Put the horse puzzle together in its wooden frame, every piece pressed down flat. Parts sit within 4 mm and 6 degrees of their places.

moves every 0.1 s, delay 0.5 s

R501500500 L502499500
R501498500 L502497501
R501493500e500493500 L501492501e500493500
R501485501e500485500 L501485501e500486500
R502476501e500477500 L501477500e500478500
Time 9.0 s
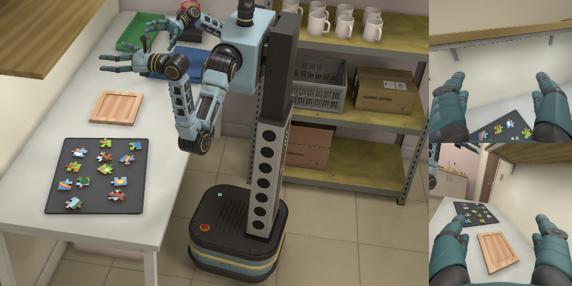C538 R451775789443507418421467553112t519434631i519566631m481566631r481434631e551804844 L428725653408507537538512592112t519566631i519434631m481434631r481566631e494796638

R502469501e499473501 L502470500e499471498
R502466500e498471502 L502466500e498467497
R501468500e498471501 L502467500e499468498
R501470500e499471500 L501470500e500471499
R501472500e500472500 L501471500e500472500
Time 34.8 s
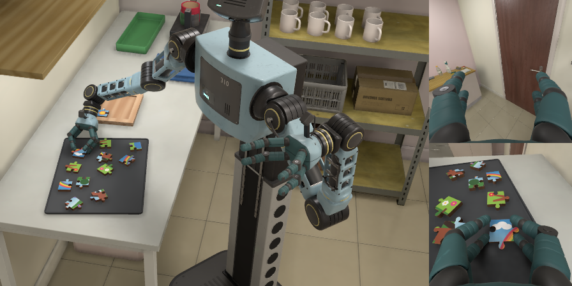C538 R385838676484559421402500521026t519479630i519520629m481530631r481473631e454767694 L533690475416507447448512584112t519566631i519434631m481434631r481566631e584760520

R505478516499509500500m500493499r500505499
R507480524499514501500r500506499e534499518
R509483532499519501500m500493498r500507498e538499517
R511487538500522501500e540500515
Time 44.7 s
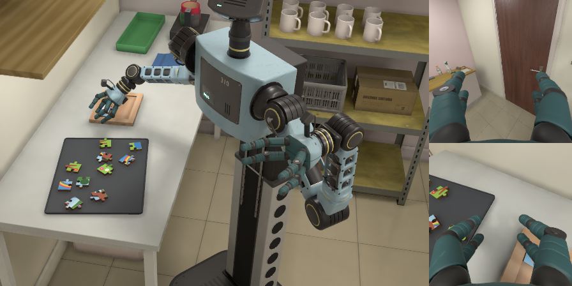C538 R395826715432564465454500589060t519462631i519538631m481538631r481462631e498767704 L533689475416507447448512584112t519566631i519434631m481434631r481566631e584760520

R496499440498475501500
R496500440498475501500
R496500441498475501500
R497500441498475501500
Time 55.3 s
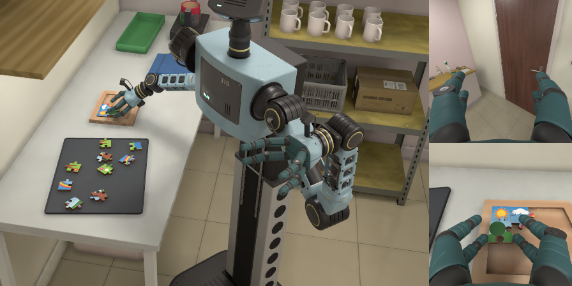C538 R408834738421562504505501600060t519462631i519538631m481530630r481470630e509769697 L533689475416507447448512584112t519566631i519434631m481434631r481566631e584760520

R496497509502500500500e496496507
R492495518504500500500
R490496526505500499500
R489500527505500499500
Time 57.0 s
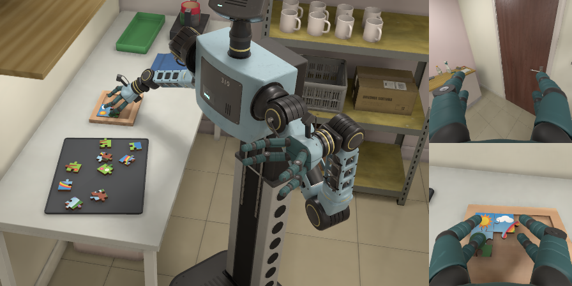C538 R404834747421561507505496600060t519462631i519538631m481538631r481462631e501769701 L534690475416507447448512584112t519566631i519434631m481434631r481566631e584760520

R500484500
R499492500
hold
hold
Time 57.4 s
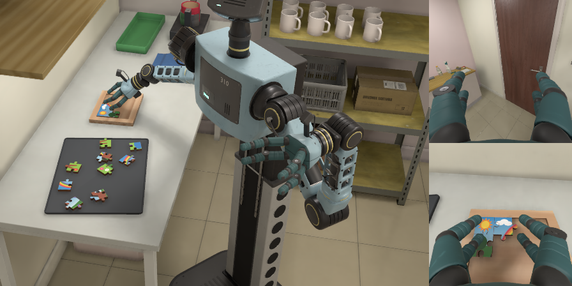C538 R404828748422562505506499600060t519462631i519538631m481538631r481462631e503766703 L533689475416507447448512584112t519566631i519434631m481434631r481566631e584760520

hold
hold
hold
hold
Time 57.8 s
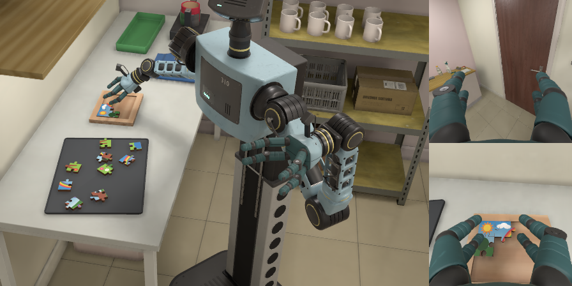C538 R404823748422562505506499600060t519462631i519538631m481538631r481462631e506763705 L533689475416507447448512584112t519566631i519434631m481434631r481566631e584760520

R497500497500500502500
R490501489501500504500e500502498
R480502477502501508500e499505496
R470503463503501512500e498507493
R461502449503503517500e496512488
R457500435503505520500e494515485
R458498423501509521500e494517481
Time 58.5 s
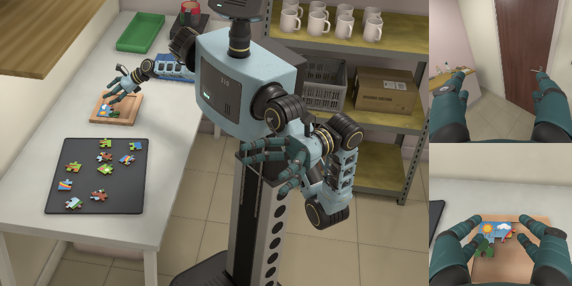C538 R403823748421561505505499600060t519462631i519538631m481538631r481462631e506764704 L533689475416507447448512584112t519566631i519434631m481434631r481566631e584760520

R465496413499513520500e493519478
R476496407497518518500e493520475
R489497404495521513500e493520472
R504498403493523506500e492519472
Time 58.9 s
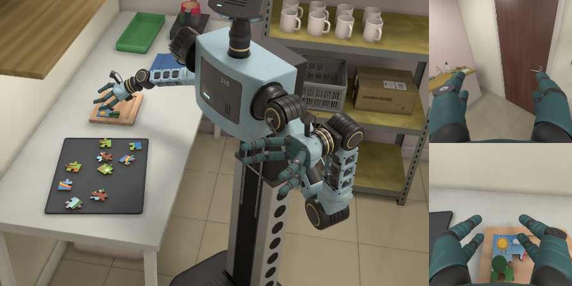C538 R394823735413549508508498600060t519462631i519538631m481538631r481462631e505766703 L533689475416507447448512584112t519566631i519434631m481434631r481566631e584760520

R519501404491524499500e492516473
R534505408491523491500e492514475
R544507413491520486500e492512476
R550507422492516482500e493511478
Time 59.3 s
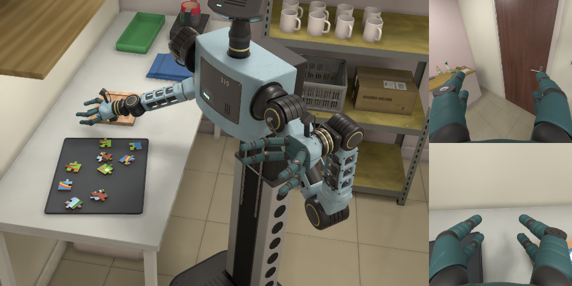C538 R383822707407530521523502597060t519462631i519538631m481538631r481462631e503771696 L533690475416507447448512584112t519566631i519434631m481434631r481566631e584760520

R551504432493512480500e494509481
R547502444495509481500e495507484
R540501458496506483500e496505488
R528500473498504488500e497503492
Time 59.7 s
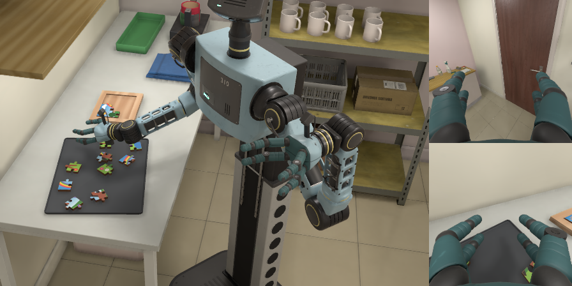C538 R391822677416534542547510588060t519462631i519538631m481538631r481462631e501777687 L533690475416507447448512584112t519566631i519434631m481434631r481566631e584760520

R515500487
R506500497
hold
hold
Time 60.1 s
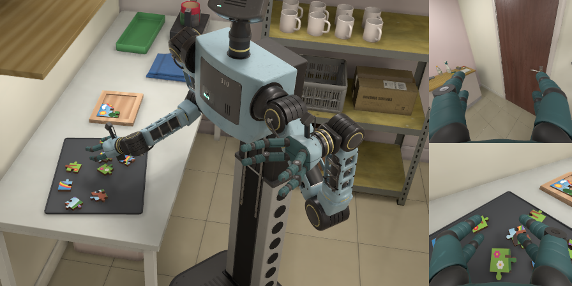C538 R408824655431553549560504580060t519462631i519538631m481538631r481462631e500780681 L533690474416507447448512584112t519566631i519434631m481434631r481566631e584760520

hold
hold
hold
hold
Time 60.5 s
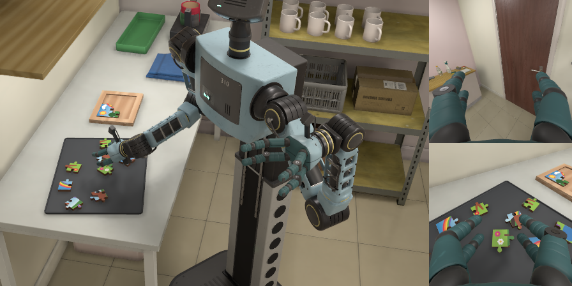C538 R413824650437558551562500578060t519462631i519538631m481538631r481462631e499781678 L533690474416507447448512584112t519566631i519434631m481434631r481566631e584760520

hold
R499508502499500500500t500501500i500498500m500498500r500501500
R498517502t500505500i500492500m500492499r500507499
R499527502t500503500i500497500m500497500r500503500
R499531502t500506499i500492499m500492499r500508499
R500530502t500501500i500501500m500501500r500499500
R500526501t500499500r500499500
R500519501
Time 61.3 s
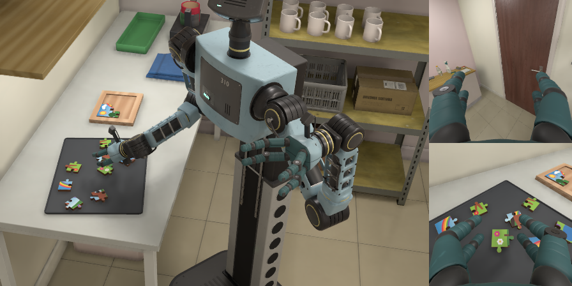C538 R413825650437559550562500578059t519462631i519537631m481537631r481462631e499781678 L533690474416507447448512584112t519566631i519434631m481434631r481566631e584760520

R500512501
R500506501
hold
hold
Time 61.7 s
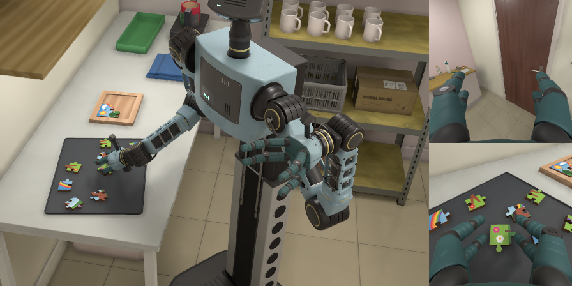C538 R413835651437559551562500578049t519467631i519532631m481532631r481467631e498782677 L533690474416507447448512584112t519566631i519434631m481434631r481566631e584760520

hold
Rt500505500i500495500m500495500r500505500
hold
Rt500505500i500495500
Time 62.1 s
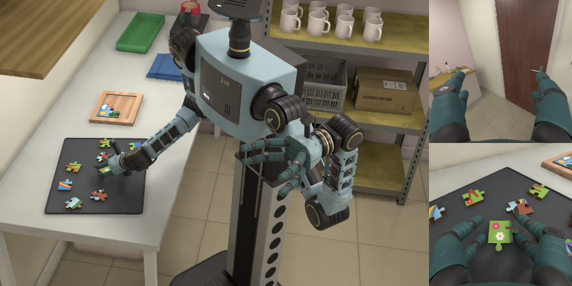C538 R413839650437559550562500578053t519465631i519534631m481534631r481466631e497782676 L533690474416507447448512584112t519566631i519434631m481434631r481566631e584760520

Rt500505500i500495500m500495500r500505500
Rt500505500i500495500m500495500r500505500
R500502501m500495500r500505500
Rt500500501i500499500m500499500r500501500
Rt500503500i500495499m500493499r500507499
R500501501t500507498i500488497m500486497r500514497
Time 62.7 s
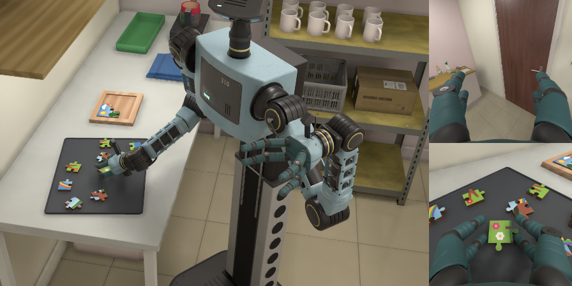C538 R413839650437559550562500578044t519470631i519530631m481532631r481469631e497782676 L534690474416507447448512584112t519566631i519434631m481434631r481566631e584760520

R500497501t500512496i500481494m500479494r500521494
R500491501t500498500i500503501m500496500r500502500
R500479501t500494502m500496500r500502500e502498507
R500469501m500495500
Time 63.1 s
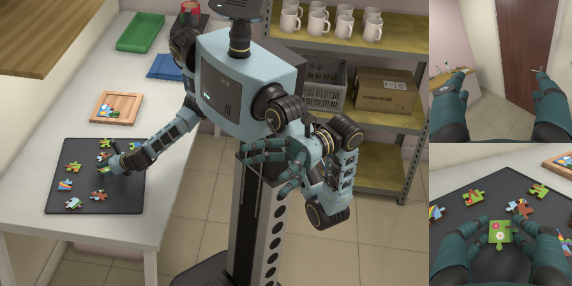C538 R413839650437559550562500578036t519474631i519526631m481530631r481471631e497782676 L534690474416507447448512584112t519566631i519434631m481434631r481566631e584760520

R500468502m500494500r500504500
R500473502m500493499r500505499
R500483502m500493499r500506499
Rm500493499
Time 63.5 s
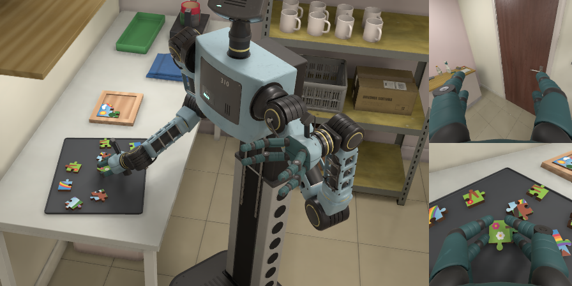C538 R413837650437559550562500578021t519480630i519517629m481529631r481472631e498782676 L533690474416507447448512584112t519566631i519434631m481434631r481566631e584760520

Rm500492499r500507499
Rr500508499
Rm500492498r500508498
Rm500491498r500509498
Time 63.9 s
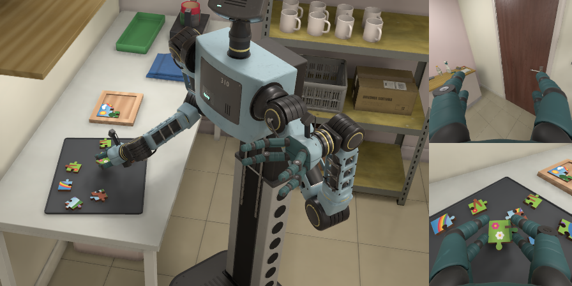C538 R413828650437559550562500578034t519475631i519525631m481528632r481471632e499781678 L533690474416507447448512584112t519566631i519434631m481434631r481566631e584760520

Rr500510498
Rm500490498r500510498
Rr500511498 B499499500
B498498500
Rm500489497r500512497 B497496500
B496495499
Rm500488497r500513497 B496495499
B495494499
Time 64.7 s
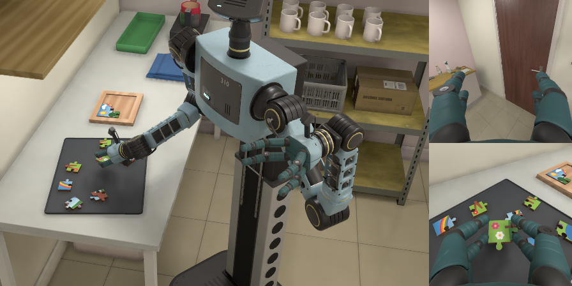C538 R413826651437559550562500578034t519475631i519525631m481528632r481472632e499781678 L533690474416507447448512584112t519566631i519434631m481434631r481566631e584760520

Rm500487497r500513497 B494493500
Rr500514497 B493493500
Rm500486496 B493493499
Rr500514496 B493492499
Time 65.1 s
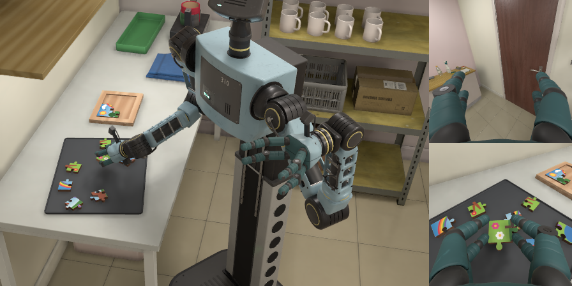C538 R413826652437559550562500578034t519475631i519525631m481528632r481472631e499781680 L533690476416507447448512584112t519566631i519434631m481434631r481566631e584760522

Rm500485496r500515496 B493491499
B493492500
Rm500484496r500516496 B494492499
B494493499
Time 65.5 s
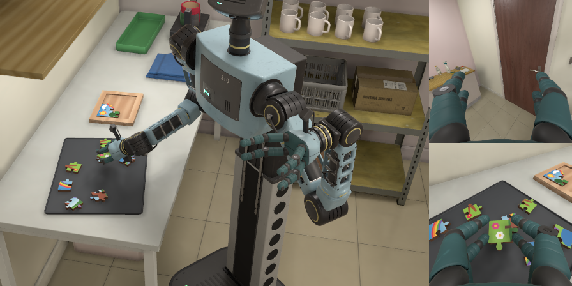C538 R413826656437559550562500578034t519475631i519525631m481528632r481472631e500781684 L533690480416507447448512584112t519566631i519434631m481434631r481566631e585760525

B494493499
Rm500483495r500517496 B494493500
Rr500517495 B495494500
Rm500482495 B496495500
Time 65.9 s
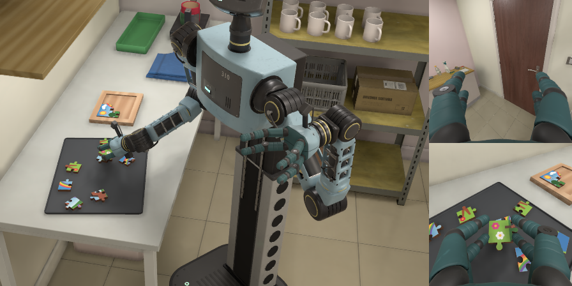C538 R414826661437559550563500578034t519475631i519525631m481528631r481472631e500781688 L533690484415507447448512585112t519566631i519434631m481434631r481566631e585760530

Rr500518495 B497496499
R500500500m500481495 B497497500
Rr500519495
Rm500481494
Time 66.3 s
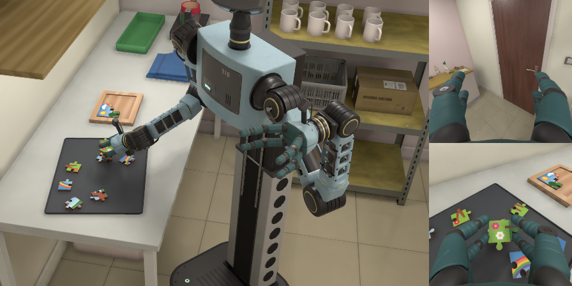C538 R414826665437559551563500578034t519475631i519525631m481528631r481473631e500781692 L533690488415507447448512585112t519566631i519434631m481434631r481566631e585760533

Rm500480494 B500499499
Rr500520494 B499498499
B497497500
Rm500479494 B496496500
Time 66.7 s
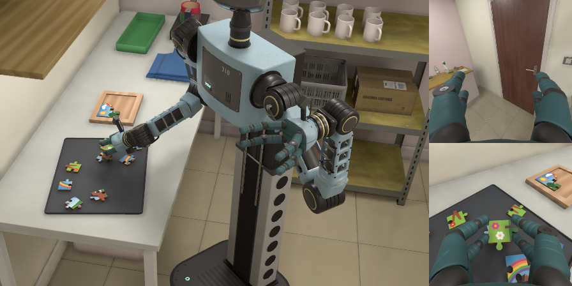C538 R414826668437559551563500578034t519475631i519525631m481528631r481473631e501781695 L533690491415507447448512585112t519566631i519434631m481434631r481566631e585760536

Rr500521494 B496495500
B495494499
Rm500478493 B494494499
Rr500522494 B494493499
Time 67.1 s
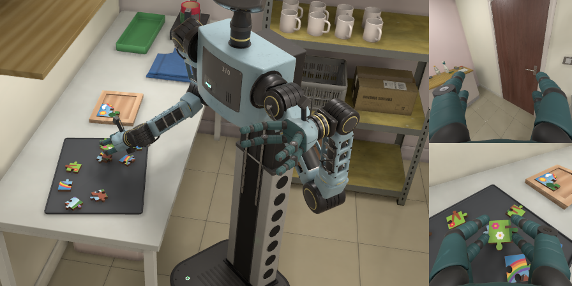C538 R414826668437559551563500578034t519475631i519525631m481528631r481473631e501781695 L533690491415507447448512585112t519566631i519434631m481434631r481566631e585760536

Rm500477493r500522493 B494493500
B493492500
Rr500523493 B493492499
Rm500476493 B493492499
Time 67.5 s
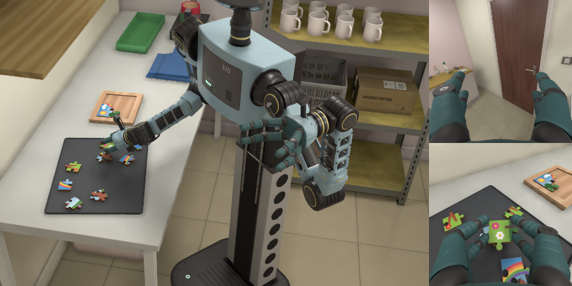C538 R415826671437559551563500578034t519475631i519525631m481527631r481473631e501781698 L533690494415507447448512585112t519566631i519434631m481434631r481566631e585760539

Rm500476492 B493492499
Rm500475492r500524493 B493492500
B494492499
Rr500524492 B494493499
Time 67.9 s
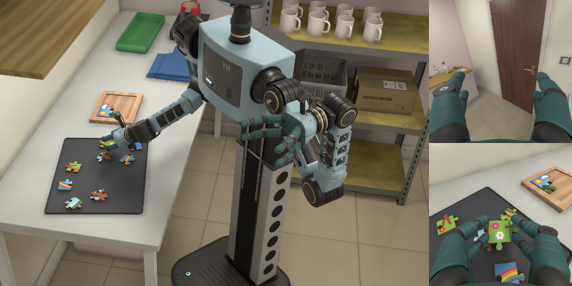C538 R415826675437559551563500578034t519475631i519525631m481527631r481473631e501781702 L533690498415507448449512585112t519566631i519434631m481434631r481566631e585760543

Rr500525492 B495494499
Rm500474492 B495495500
Rm500474491 B496496500
Rr500526492 B497497500
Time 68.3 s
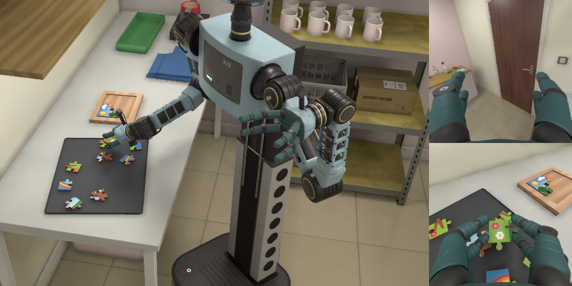C538 R415826680437559551563500577034t519475631i519525631m481527631r481473631e502781706 L534690502415507448449512585112t519566631i519434631m481434631r481566631e585760547

Rm500473491r500526491 B498498500
hold
Rr500527491
Rm500472490 B500498500
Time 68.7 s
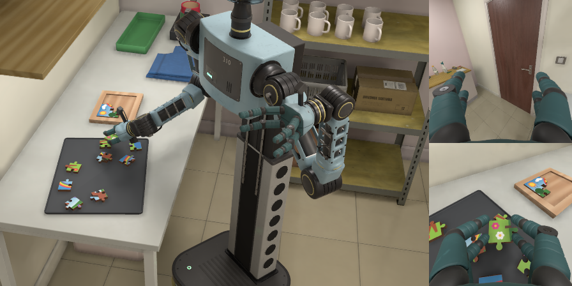C538 R416826683437559551563500577034t519475631i519525631m481527631r481473631e502781710 L533690506415507448449512585112t519566631i519434631m481434631r481566631e585760550

B498497500
Rr500528490 B497496499
B496496499
Rm500471490 B496495499
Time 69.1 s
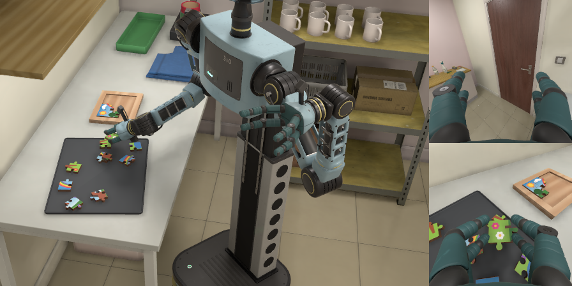C538 R416826685437559551563500577034t519475631i519525631m481527631r481473631e502781711 L534690507415507448449512585112t519566631i519434631m481434631r481566631e585760552

B495494500
Rr500529490 B494493500
Rm500470489 B493492500
Rr500529489 B493492499
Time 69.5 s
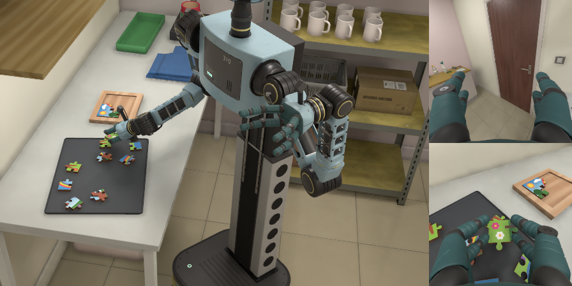C538 R416826686438559551564500577034t519475631i519525631m481527631r481473631e502781712 L533690508415507448449512585112t519566631i519434631m481434631r481566631e585760553

Rr500530489 B493492499
B493492499
Rm500469489 B493492499
Rm500469488r500531488 B493492499
